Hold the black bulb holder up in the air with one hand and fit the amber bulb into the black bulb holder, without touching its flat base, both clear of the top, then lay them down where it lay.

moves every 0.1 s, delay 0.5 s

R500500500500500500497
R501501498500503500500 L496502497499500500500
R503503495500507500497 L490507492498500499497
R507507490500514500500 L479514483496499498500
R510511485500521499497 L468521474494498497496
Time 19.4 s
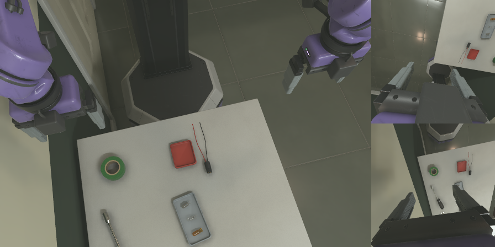C568 R448637307500600500597500524094e425565386 L561645333500600500403500477094e548567413

R513515481500528499500 L459527467492498497500
R514516478500532499496 L455531463490498496500
R514516478500534499500 L453533462489498496500e473517478
R514515479500535499496 L453534462488498496496e481520478
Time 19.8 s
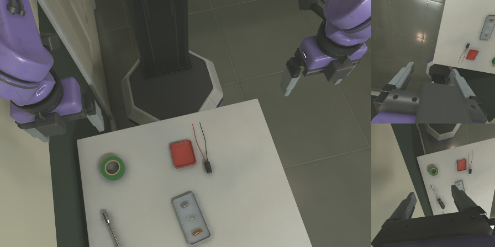C568 R448637306500600500598500519088e426566385 L559646332500600498403500476091e547567413

R514514480500536499500 L453535463488498496500e487522477
R514513481500537499497 L453536463488498496500e489525476
R514513482500538499500 L454537463487498496500e488528475
R513513483500539499500 L454538464487498497500e486531475
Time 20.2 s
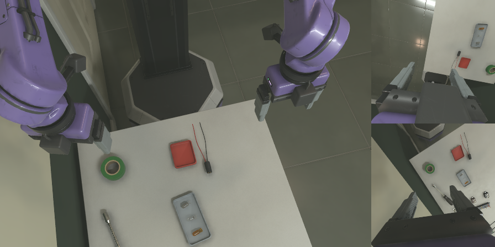C568 R453642299501600500599499486081e432570380 L546655321504599490403502474090e539570406

R510510487500531499500 L464530471489498497500e494528479
R505505492499519499500 L478518483e509519485
Le523511490
R501499500 Le531507493
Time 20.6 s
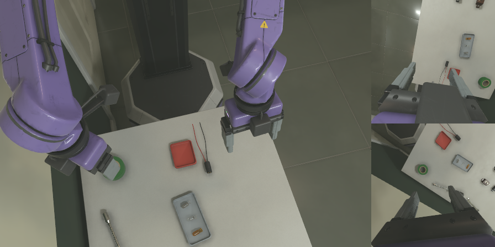C568 R457647293502600500584499446074e438576374 L530667308510597477404503471086e534578398

R501499501500500500500 L500499500e534509494
Le535513493
R500501499500501500496 L499501498499500500497e533516493
R502502496500511500500 L490510490496499499500e513520490
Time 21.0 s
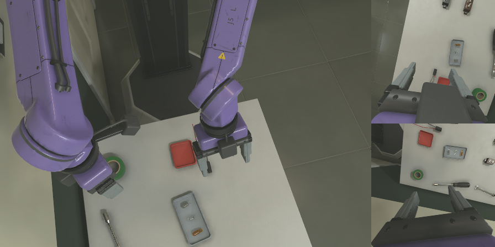C568 R460650288503600500562498422074e442582370 L519677300514594468405503469086e531588391

R505505493501524499496 L478522481492498498500e487526486
R508507490501534499500 L468533474489498497500
R507508489501539498496 L464538471487498496500
R507507490501540499500 L465539471487498496500e461540489
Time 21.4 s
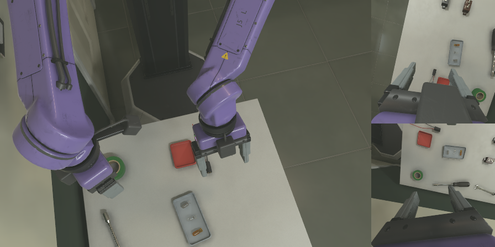C568 R460650288503600499561498421074e442582370 L519676300514593467405503469084e542591388

R506505493501539499500 L467537474486498496500e468547489
R506503495501535499500 L471535477487498497500e473550492
R505502496501530499500 L474533480487499497500e477550495
R503502497501523499500 L480528484489499498500e482543498
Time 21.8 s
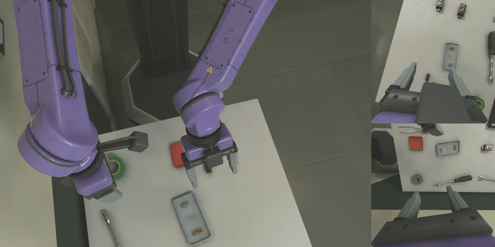C568 R462652286504600499537498407062e443585368 L512684293517590460406502466083e541599384

R501501498501516499497 L485521489491500498500
R501500499500509499500 L491512493
hold
L499501499499500500500
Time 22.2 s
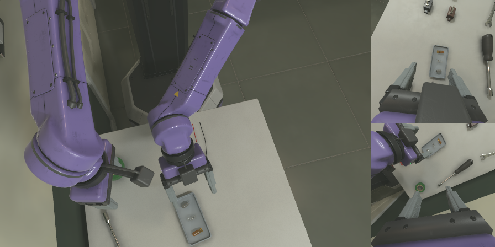C568 R464653283504600499494499400062e445589366 L502697284522582448407502463083e530615379

hold
hold
hold
hold
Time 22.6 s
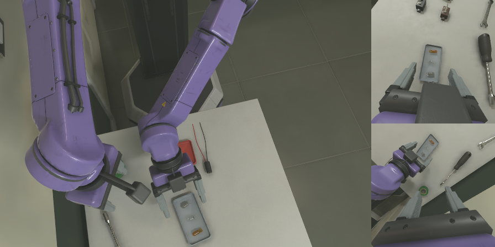C568 R465654283505600499475500403059e446590365 L497704281524577441407500462083e524627379

L501502501500500500497
L502505501500500500496e504504499
L503509502e504506499
L504513502e506508500
L503514502e504511499
R500500501 L502513502500499500497e503511501
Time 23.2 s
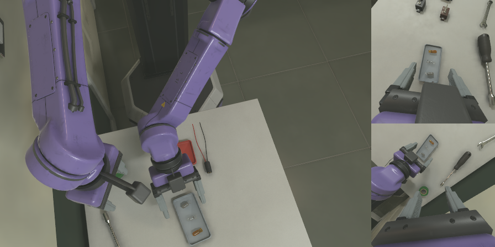C568 R465654283505600499475500403059e446590365 L497704281524577441407500462083e523628379

L501510501e501512500
L500506500499500500497e502509499
L500504500
L500502500
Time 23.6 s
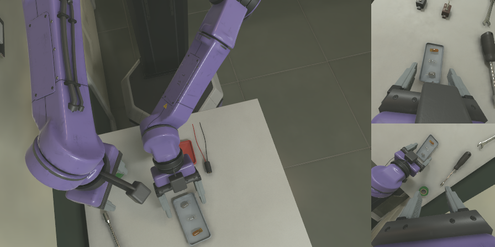C568 R465654283505600499475500403059e446590365 L498707281524577441407500462079e525629379

L501501500500500500500
L500500500500500500497
L500500500500500500496
L500500501500500500497
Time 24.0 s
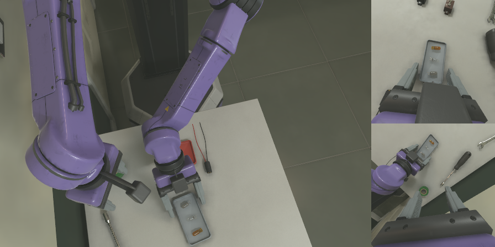C568 R465654283505600499475500403059e446590365 L498710281524577441408500462073e525633379

hold
L500500500500500500497
hold
L500500500500500500497
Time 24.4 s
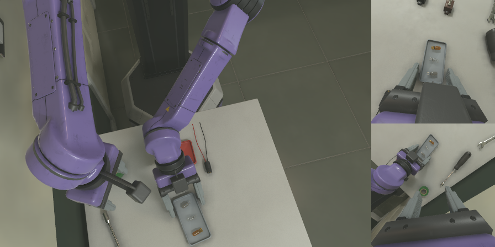C568 R465654283505600499475500403059e446590365 L498711281524576440407500462069e526634379

hold
L500499500500500500497
hold
hold
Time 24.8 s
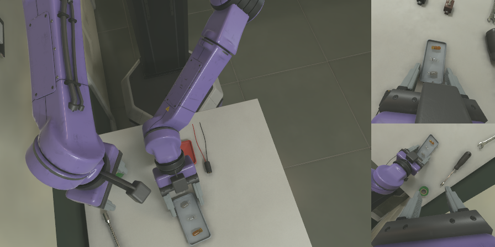C568 R465654283505600499475500403059e446590365 L499711281524576440407500462064e526634379

hold
L500500501
L501500501500502500500
L503500501500505500500
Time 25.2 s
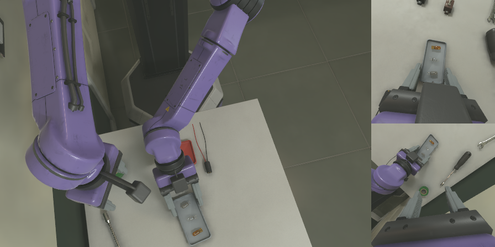C568 R465654283505600499475500403059e446590365 L499711281524577440407500462060e526634379

R500500500 L505500501500508500500
R501501500 L507500502500511500500
R502503499499501499496 L510500502500515500500
R506507498499502498500 L511500503500518500500
R511513496498502496495 L512500503501520500500
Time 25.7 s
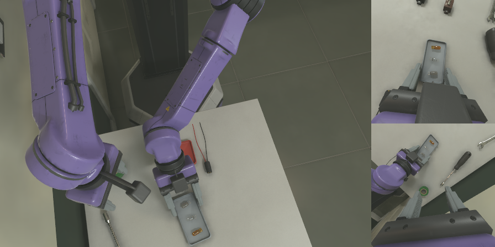C568 R465654283505600499475500403059e446590365 L498711282524577440407500463060e526633379

R517520493496503494500 L513500502501520500500
R522526491494505491494 L513500501501521500500
R527531489493506489500 L513500500500521500500
R531533487492507487494 L513500500500521500500e532500503
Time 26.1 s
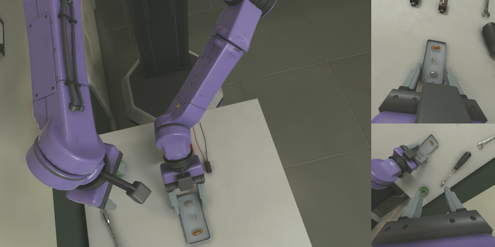C568 R465655283506600498475500403055e446590365 L501711282515576437403500477060e532629378

R533533486492507486500 L512500499500521500500
R534533485492507485494 L512501498501521500500
R535532486492507485500 L512501497500521500500
R534532486493508485496 L512500496500522500500
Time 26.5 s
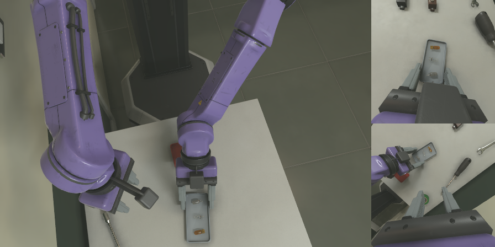C568 R471662280514599493470497405044e447591365 L505711283500577436400500501060e542624378

R534532486493508484500 L512500495500522500500
R533533486493507484500 L511500494500521500500
R532535487493507484500 L511500494500520500500
R530537488493507484500 L510500494500519500500
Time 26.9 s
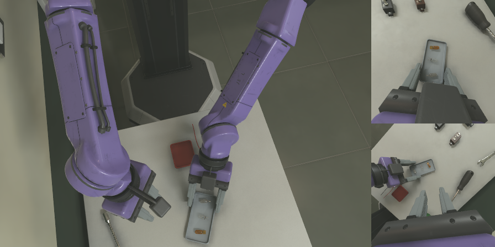C568 R482673276528594483462495408032e449595363 L509711282484577438403500525060e552624378

R527537489494506485500 L508500495500516500500
R525535490494505486500 L506500496499512500500
R520530492495504488500 L503500498499508500500
R515524493496504490500 L502500499500505500500
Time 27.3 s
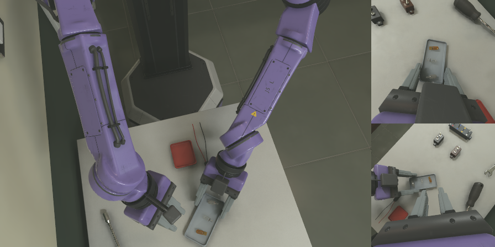C568 R494684271543586473454495412028e449602360 L513711280469577444412500548060e561633381

R510516495
R506510497499502496500 L500500500
hold
hold
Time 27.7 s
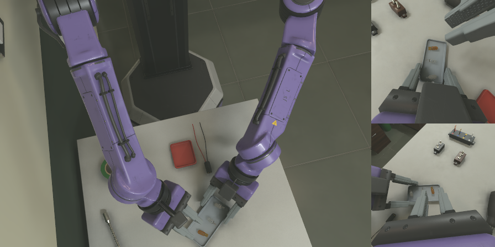C568 R503696267554576465447498415028e448612356 L516711279460577450422500563060e562642382

hold
hold
R502502500500497500497
R504504499500494500488
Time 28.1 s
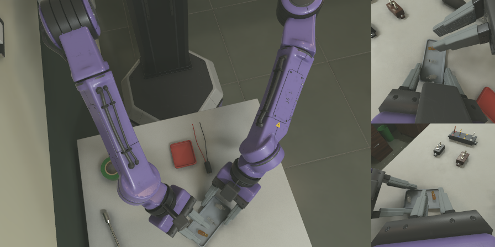C568 R507702266558571461445500417028e446620354 L516711279458577452424500565060e562643382

R505508499500491500500
R505512499500490500500
R503515500500492500500
R501515500
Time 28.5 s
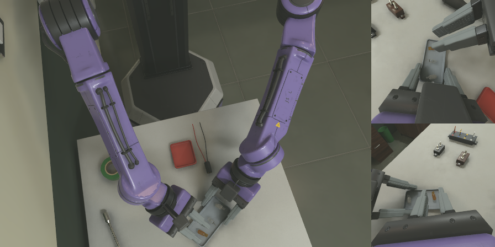C568 R507702266559571461445500417027e446621354 L516711279459577451424500565060e561643382

R500512500
R500509500
hold
hold
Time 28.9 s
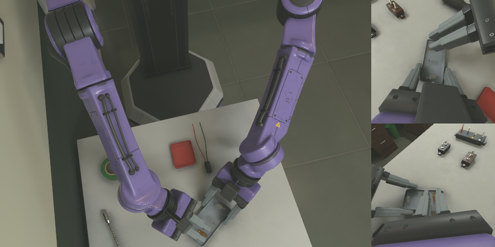C568 R508705265562571467453500412016e446627353 L516711279459577451424500565060e561643382

hold
R500500500499500500484
hold
hold
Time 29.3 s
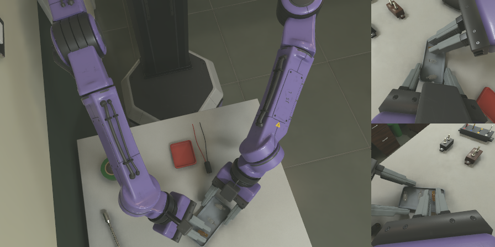C568 R509709265563571469455500411016e446634353 L516711279459577451424500565060e561643382

hold
hold
hold
R500498500
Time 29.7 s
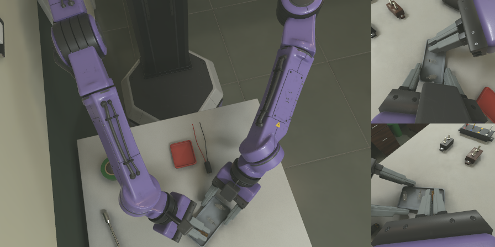C568 R509710265563571468455500411008e446635353 L516711279459577451424500565060e561643382

R500495500
R500489500
R501482501 L500500500500499500500
R501473502501499500500 L499500501500498500500
R502465503501497500500 L498500502500495500500
R503458505500495500500 L496500503500492500500
R504454508500492500500 L494500504500488500500
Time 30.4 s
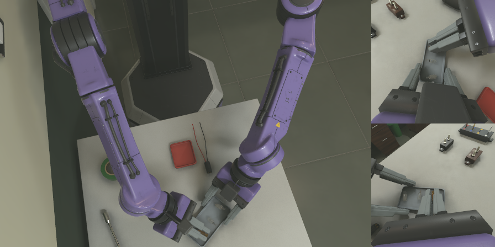C568 R509709265563571468455500411008e446634353 L516711279459577451424500565060e561643382

R505452511500490500500e500467505 L491500506500484500500e500477498
R506451514501487500500 L489500507500481500500
R507451516501486500500 L488500507500479500500
R506451517500485500500 L489501506500478500500
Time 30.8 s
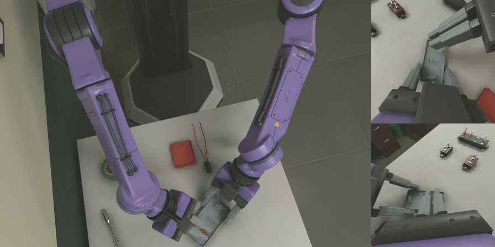C568 R509701266563571469456500410008e445626353 L516711279460577450423500563060e562642382

R505452518500485500500 L489501505500478500500
R504453518500484500500 L489500504500478500500e464476493
R504455519501484500500 L488500503500477500500
R503459519501484500500 L488500502500477500500
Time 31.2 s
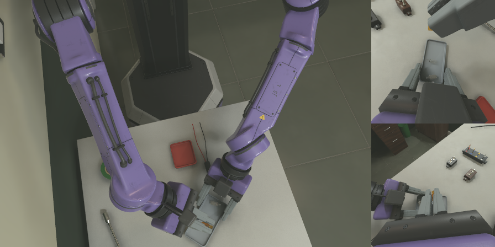C568 R511685269566571476466500406008e445615354 L513711280469577444413500549060e562635381

R502467519501484500500 L487500501499477500500
R501475519500484500500 L487500500500477500500
R499484519500484500500 L486500499500477500500
R499490520500485500500 L486500498500478500500
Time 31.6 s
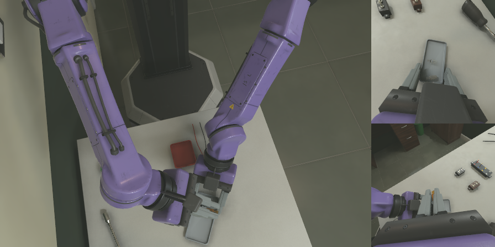C568 R513669275570571487482499402008e444606356 L509711282483577438403500526060e552623379

R498496519501485500500 L486500498500479500500e473520501
R498499518501487500500 L487500498500481500500e477524501
R497500515501489500500 L490499498500484500500e481525502
R498500512500491500500 L492500498499487500500e485523503
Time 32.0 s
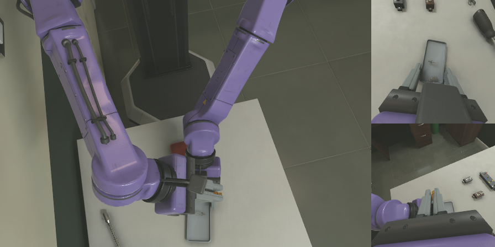C568 R513657281571571501501500400008e442603357 L505711283500577436400500500060e541621378

R499499508 L495499499499491500500
R499501505500496500500 L497500500500494500500
hold
hold
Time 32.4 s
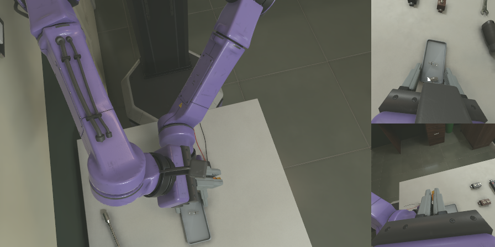C568 R513654288569571513518500402008e441603357 L501711282516577438403500475060e531627378

hold
hold
L500500500499500500514
hold
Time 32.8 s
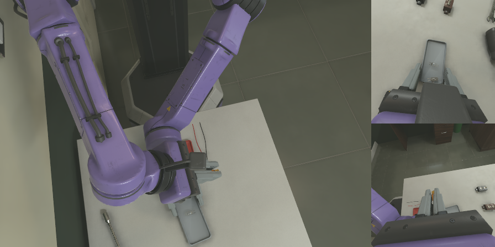C568 R512654291568571518526500403008e441603357 L499711282524577440407500463060e527633379

L500500500
hold
L500499500
L501495501
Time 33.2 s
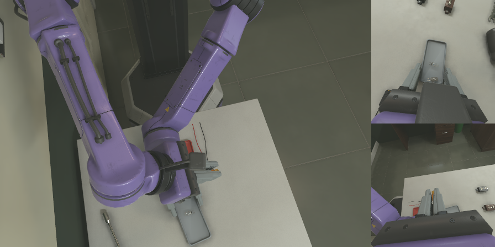C568 R512654291568571519527500404008e441603356 L498711282525577441408500462060e526634379

L501490502501501500500
L504484507503501501500
L508481515506503502500e525470496
L514484527510504503500e539466497
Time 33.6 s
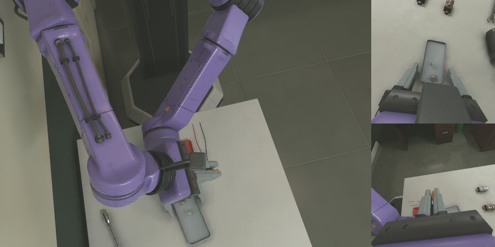C568 R512654291568571519527500404008e441603356 L498711281525576440408500462074e526634379

L518488538514506504473
L521493544516507505500
L521497545516507505460
L520501544515507505484
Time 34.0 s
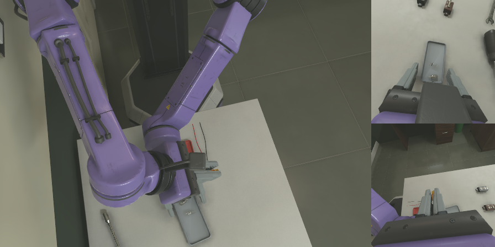C568 R512654291568571519527500404008e441603356 L499708282524577441407500462074e528631378

L518504540514506504500
L514504532511505503500e530495507
L510504523508503502500
L506503513
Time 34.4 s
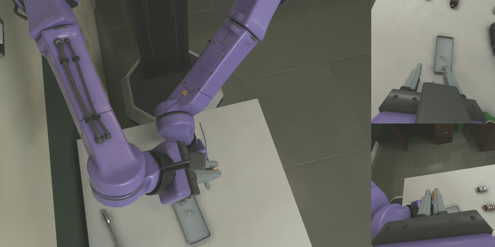C568 R512654291568571519527500404008e441603356 L504703293517585450405501468046e542619378

L503502506
hold
hold
hold
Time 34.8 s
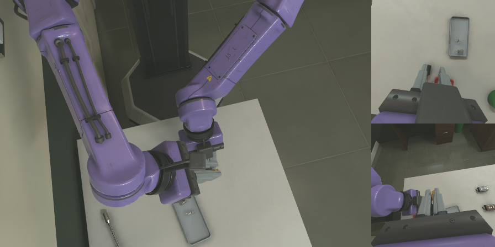C568 R512654291568571519527500404008e441603356 L510704306510592463403500476030e555613381

L500503500500500501494
L500506500500500500493
L500510500
L500513500500501500500
